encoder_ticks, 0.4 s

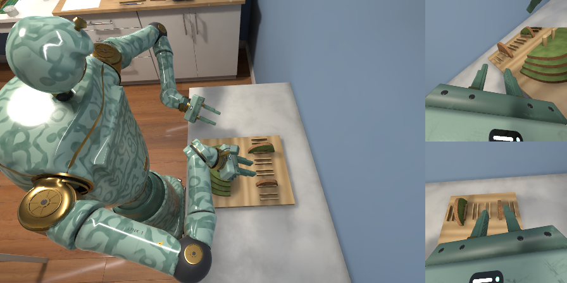R joints 87 25 -100 116 54 -108 -56, 544 -68 155, 82 -3 -57, 7 -99 15, 34. L joints 72 66 -115 138 -24 -67 -97, 434 180 131, 89 -38 -25, -45 -62 -64, 36. Torso joints 309. Base. Camera 430 -378 855, -2 52 -85, 100 -4 -4
3034,2332,913,3366,2658,815,1411,34,2862,2801,741,3618,1772,1280,948,36,309,0,0,2048

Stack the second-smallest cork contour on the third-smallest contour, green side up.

3032,2166,976,3158,2810,796,1383,34,2916,2895,785,3618,1878,1435,1027,36,309,0,0,2048
